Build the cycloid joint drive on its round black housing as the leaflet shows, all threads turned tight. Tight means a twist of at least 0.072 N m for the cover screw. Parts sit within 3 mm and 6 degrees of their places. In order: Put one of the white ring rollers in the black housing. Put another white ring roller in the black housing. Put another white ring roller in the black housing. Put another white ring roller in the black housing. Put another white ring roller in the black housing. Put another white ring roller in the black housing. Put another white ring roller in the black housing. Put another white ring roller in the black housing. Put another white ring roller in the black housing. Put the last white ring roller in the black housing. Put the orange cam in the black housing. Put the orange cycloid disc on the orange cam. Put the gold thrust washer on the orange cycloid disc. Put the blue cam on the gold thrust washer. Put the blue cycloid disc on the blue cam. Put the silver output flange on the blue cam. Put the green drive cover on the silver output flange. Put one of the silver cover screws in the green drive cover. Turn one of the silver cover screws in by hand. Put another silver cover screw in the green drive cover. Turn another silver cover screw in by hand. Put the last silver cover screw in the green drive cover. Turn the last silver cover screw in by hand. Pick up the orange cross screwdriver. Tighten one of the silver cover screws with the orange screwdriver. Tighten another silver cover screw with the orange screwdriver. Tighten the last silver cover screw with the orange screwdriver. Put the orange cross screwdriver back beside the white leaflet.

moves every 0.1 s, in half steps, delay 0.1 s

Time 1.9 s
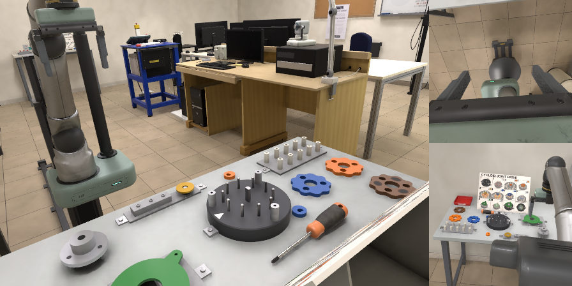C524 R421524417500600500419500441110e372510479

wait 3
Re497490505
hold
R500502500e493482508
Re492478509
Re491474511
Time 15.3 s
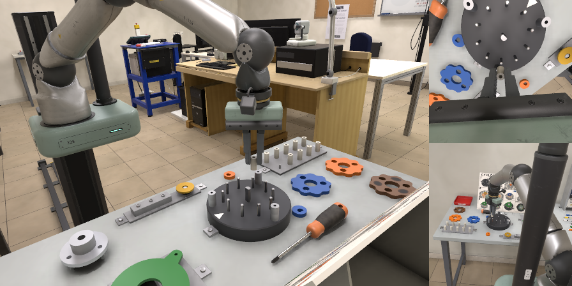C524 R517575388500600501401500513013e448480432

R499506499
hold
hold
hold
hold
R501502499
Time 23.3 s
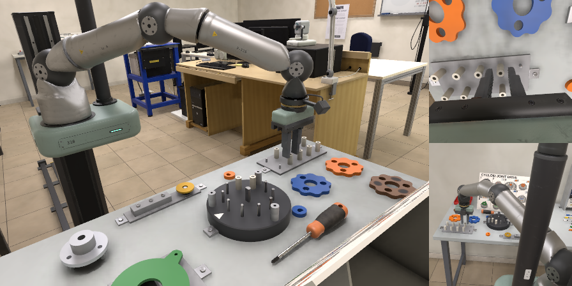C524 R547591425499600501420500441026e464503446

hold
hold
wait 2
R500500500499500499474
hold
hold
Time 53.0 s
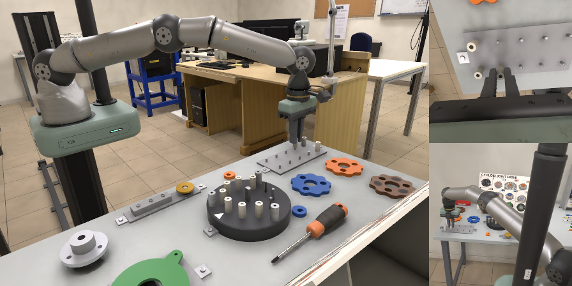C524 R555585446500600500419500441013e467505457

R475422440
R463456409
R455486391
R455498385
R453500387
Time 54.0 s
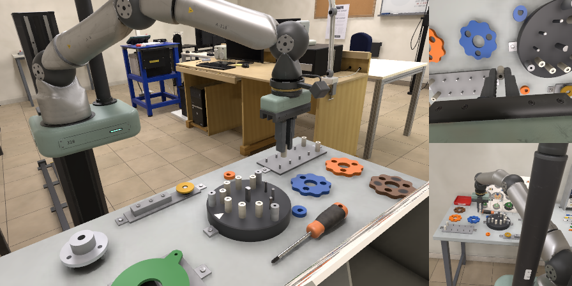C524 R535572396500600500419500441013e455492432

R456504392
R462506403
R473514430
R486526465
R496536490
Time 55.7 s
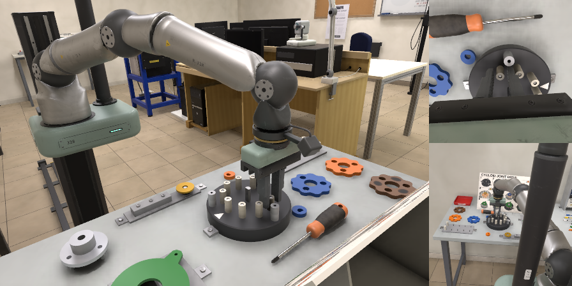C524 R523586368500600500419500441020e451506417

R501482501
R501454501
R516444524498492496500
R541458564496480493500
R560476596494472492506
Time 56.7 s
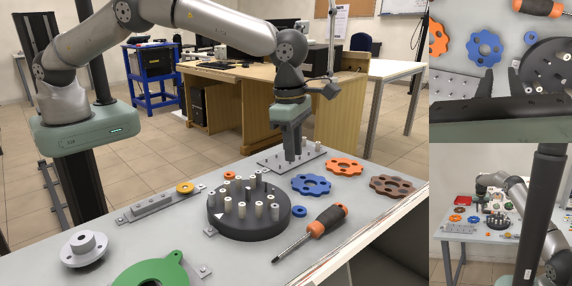C524 R543575398511599496442503419026e455493433

R572502610494466489500
R570500609494468489500
R569504610494466489500
R568510606494466489500
R557532588494472492500
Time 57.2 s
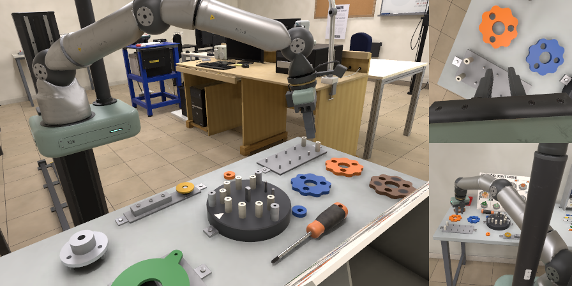C524 R564576431523597496474502403026e464499450

R538564559497482494500
R521574531
R509558511500498497500
R501534501
R499514499
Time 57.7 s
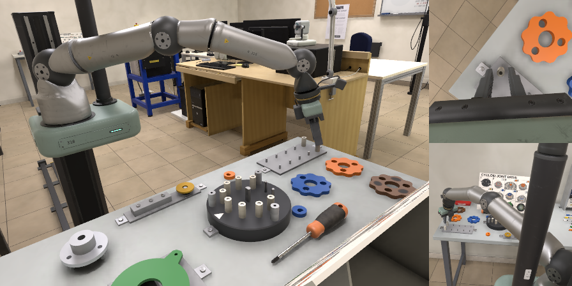C524 R571589443527596496485500401026e468510454

hold
hold
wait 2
R500500500500500500474
hold
hold
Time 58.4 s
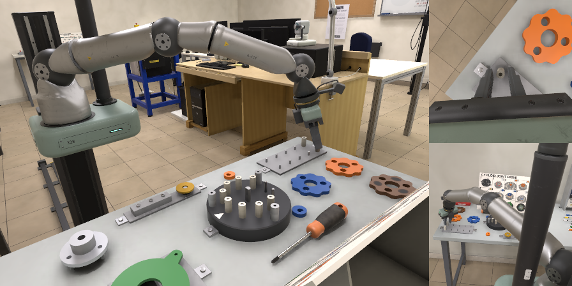C524 R571591443528596496485500401026e468511454

hold
R500486500
R500462500
R494434492
R484414473
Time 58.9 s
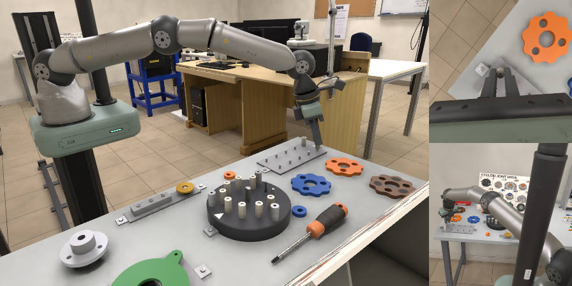C524 R571587443528596496485500401013e467509454

R468422450
R450454425
R437484407e458438440
R434496401e455450435
R433498403
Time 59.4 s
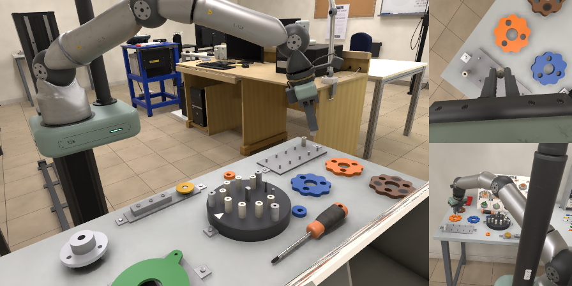C524 R560572427528596496485500401013e459490444

R433500403
R434500401
R434500401
R434500401
R434502401
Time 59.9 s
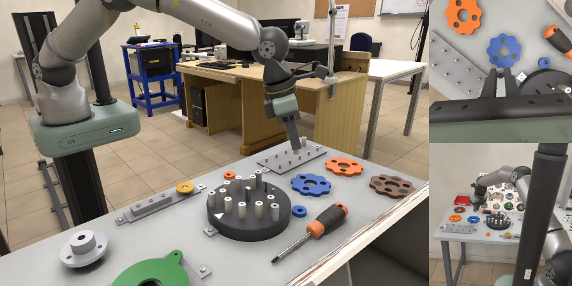C524 R540572397528596496485500401013e444481426

R438502408
R446506421
R460514443
R479526469
R496534490
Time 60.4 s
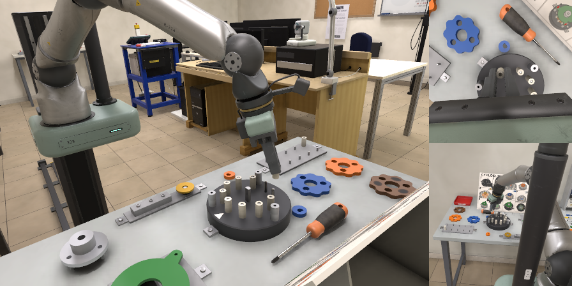C524 R526574376528596496485501401013e437481416

R499540499
R500542500
R500538500
R500528500
R500512500
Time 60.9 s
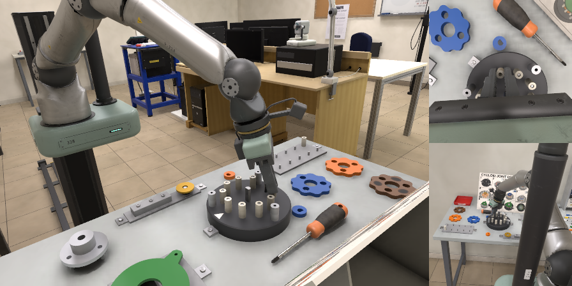C524 R526585375527596496485500401013e439486414

hold
hold
R500502500500500500510
R500502500500500500507
hold
hold
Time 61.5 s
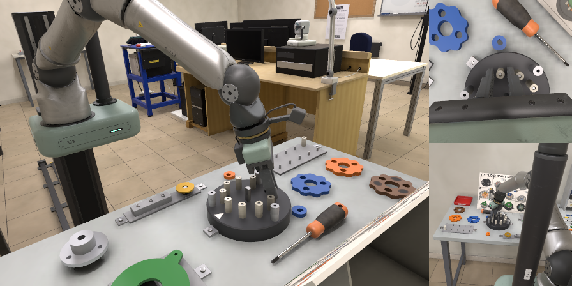C524 R526585375528596496485500401020e439486414

R501484501
R501458501
R512446525500498503500
R531458566500496506500
R549476599500492506506
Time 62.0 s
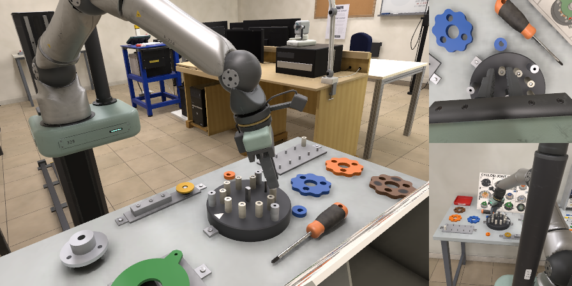C524 R527578377527596496486500401020e438483416

R554490612500490506500
R555498610500490506500
R556500612500492508500
R555500613500492508500
R555500613500490506500
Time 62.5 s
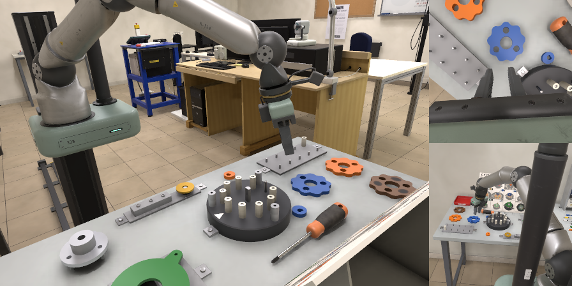C524 R541575407521598498494500400026e449483431

R555500613500490506500
R555502613502490507500
R555504613502490507500
R554512612500490506500
R545534592500492506500
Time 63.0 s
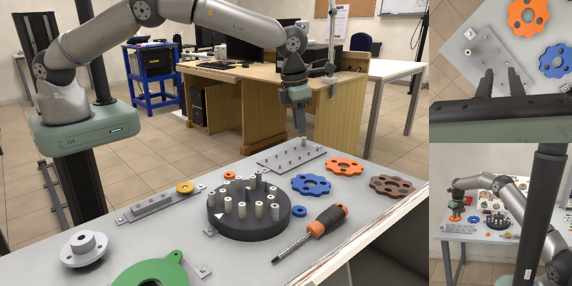C524 R556575438515599501503500400026e461493448

R528566560
R515574528500498500500
R506556508
R501532501
R499514499
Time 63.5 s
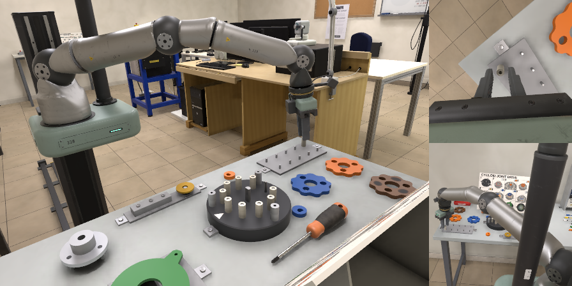C524 R563590453512599501507500400026e468511457

hold
hold
hold
R500500500500500500474
hold
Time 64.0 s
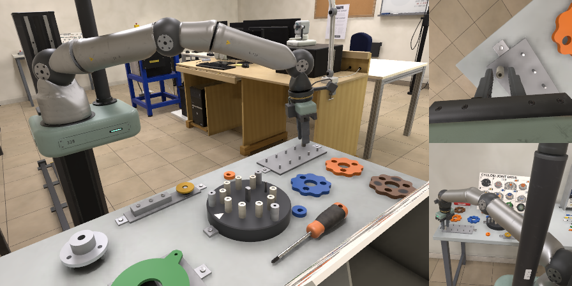C524 R563591453512599501507500400013e468511457

hold
hold
R500496500
R500476500
R500450497
R491424483
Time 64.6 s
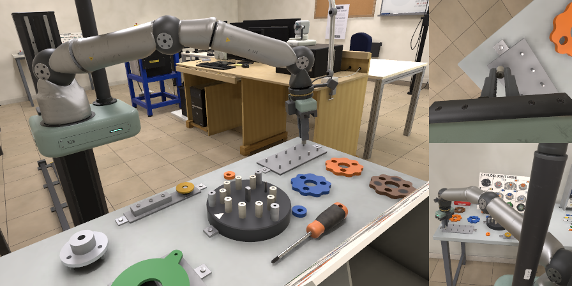C524 R563587452512599501507500400012e468510457

R479412464
R462434436
R447470411
R442492398
R441498397
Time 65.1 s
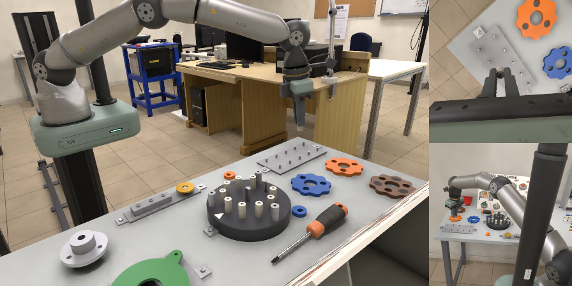C524 R554572436512599501507500400012e461492448

R441500400
R441500400
R440500398
R441500397
R441500397
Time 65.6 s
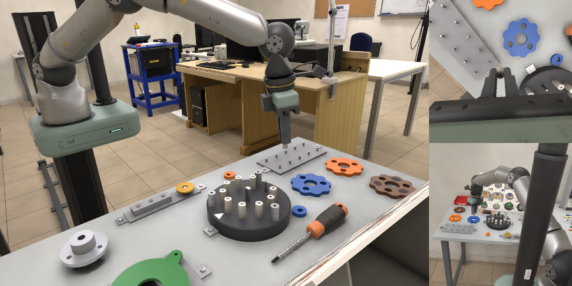C524 R536572405512599501507500400012e448482430

R441502400
R447504411
R457508426
R476520455
R490530482
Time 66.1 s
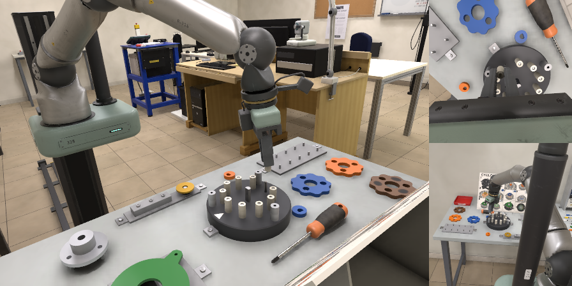C524 R524573384512599501507500400012e441482421

R498538496
R499542499
R500540500
R501534501
R500520500
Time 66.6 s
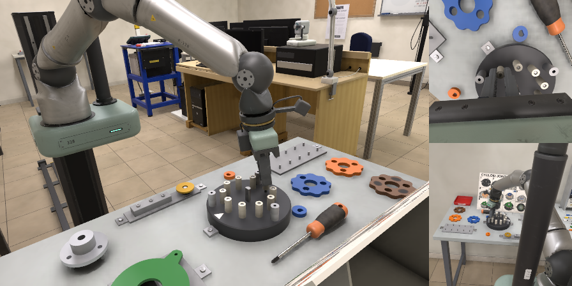C524 R523584383512599501507500400012e442486418

hold
hold
R500502500500500500510
R500502500500500500508
hold
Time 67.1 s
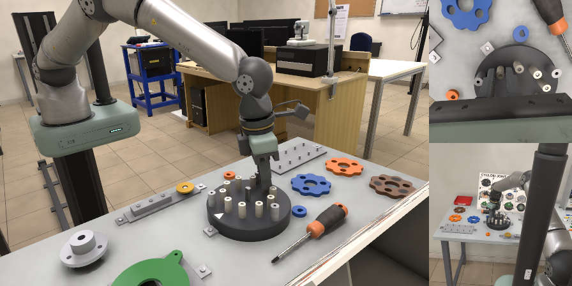C524 R524585383512599501507500400022e443487418

hold
R500486500
R499460501
R495448509501516501500e485468510
R488456519503544503500
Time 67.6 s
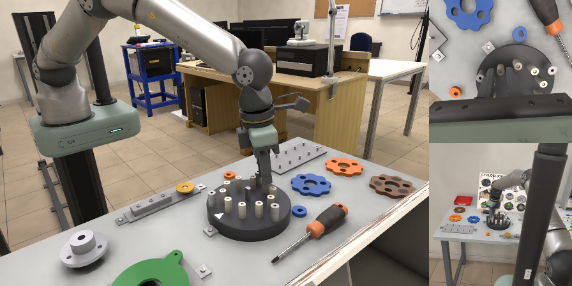C524 R523580383512599501506500400020e442485418

R482476527504564501524
R481488534504576501500
R478496534506582503500
R480500536506582503500
R478500534506582503500
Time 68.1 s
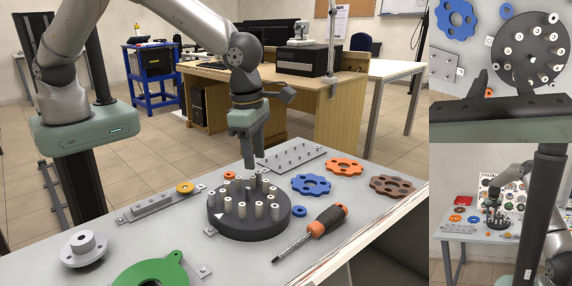C524 R518575392510599498443504418044e441475427

R478500534504582504500
R480500536504582504500
R478500537506582503500
R477500536504582501500
R478500534504582501500
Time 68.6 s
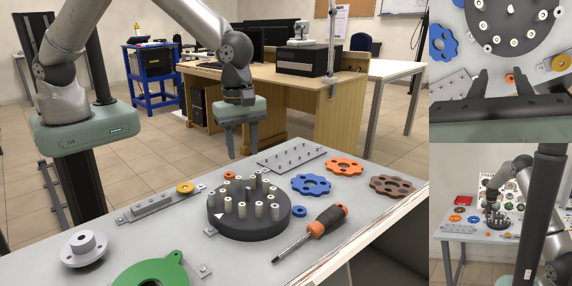C524 R512575401505600497402504482044e442469440

R480500536506582503500
R478500534506582503500
R480504533504582504500
R482510530504580504500
R486532523504562501500
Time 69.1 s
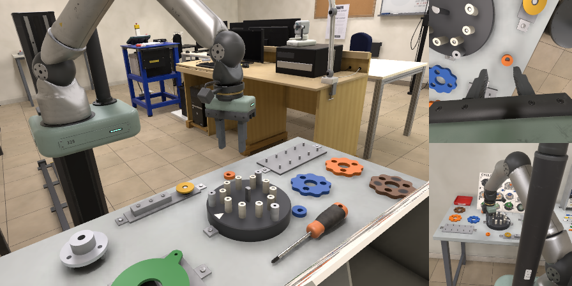C524 R506576411501600499418501557044e444465451

R489564514503530500500
R495574509
R499558504
R499530501
R500512500
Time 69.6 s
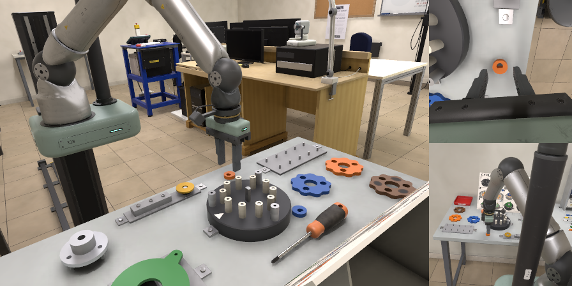C524 R504590414500600500432500573044e449471452

R500502500500500500500
hold
hold
hold
R501512499
R503524497
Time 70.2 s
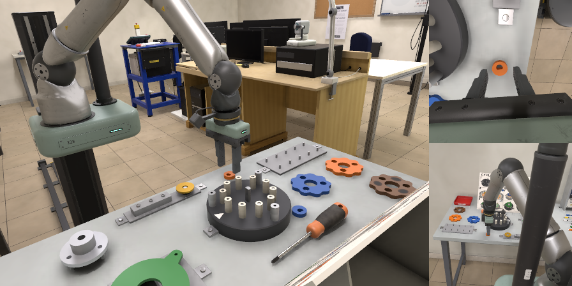C524 R504591414500600500432500573044e449471452

R504528498
R501520501
R500512500
R499504499500500500460
R499500499500500500460
